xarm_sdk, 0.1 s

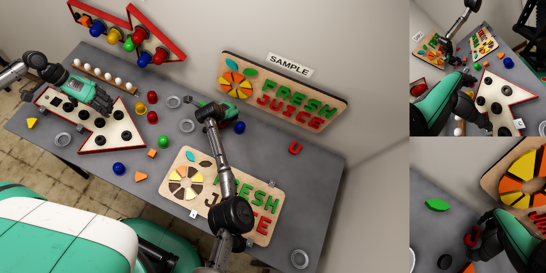R 658 -61 27, -2 -17 -99, 98 -20 2, 45, tips 15 5 124, 15 87 125, 7 43 74, -10 40 66, -21 39 59. L 423 346 146, 1 -1 -100, -17 99 -1, 96, tips 15 12 123, 21 -106 124, 4 -106 125, -13 -107 122, -28 -104 102. Base. Camera 158 -150 960, 39 12 -91, 43 -90 7
right.set_servo_cartesian([657.8, -61.2, 26.7, 178.9, 9.7, 78.4])
right.set_gripper_position(397)
right.move_thumb(14.5, 5.4, 124.3)
right.move_index(15.4, 87.3, 125.3)
right.move_middle(6.6, 43.1, 73.8)
right.move_ring(-9.7, 39.9, 66.1)
right.move_little(-21.4, 39.5, 59.3)
left.set_servo_cartesian([423.4, 346.2, 146.4, -179.4, 0.7, -170.1])
left.set_gripper_position(850)
left.move_thumb(15.1, 12.0, 123.1)
left.move_index(21.1, -105.7, 124.2)
left.move_middle(4.0, -106.2, 125.3)
left.move_ring(-12.5, -106.9, 121.6)
left.move_little(-28.1, -104.4, 102.2)
base.move(0.0, 0.0, 0.0)

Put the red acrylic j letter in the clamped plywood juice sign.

right.set_servo_cartesian([658.3, -61.0, 19.9, 178.5, 9.9, 78.2])
right.move_thumb(14.5, 4.6, 124.3)
right.move_middle(6.6, 43.1, 73.9)
right.move_ring(-9.8, 39.8, 66.2)
right.move_little(-21.2, 39.4, 59.0)
left.set_servo_cartesian([423.5, 346.2, 146.4, -179.4, 0.7, -170.1])
base.move(-0.1, 0.1, 0.0)
